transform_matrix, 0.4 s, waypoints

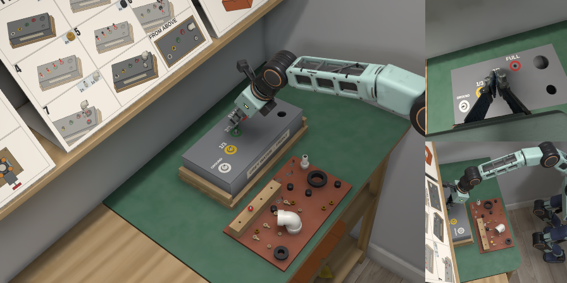R 762 266 942, 50 18 -85, 35 -94 0, 3. Base. Camera -103 726 1871, 64 -28 -71, -49 -87 -10
matrix: 0.791 0.353 0.499 0.762 0.301 -0.936 0.184 0.266 0.532 0.004 -0.847 0.942; gripper: 0.003
base: 0.000 0.000 0.000

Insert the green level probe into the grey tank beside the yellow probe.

matrix: 0.791 0.353 0.499 0.762 0.301 -0.936 0.185 0.266 0.532 0.004 -0.846 0.932; gripper: 0.000
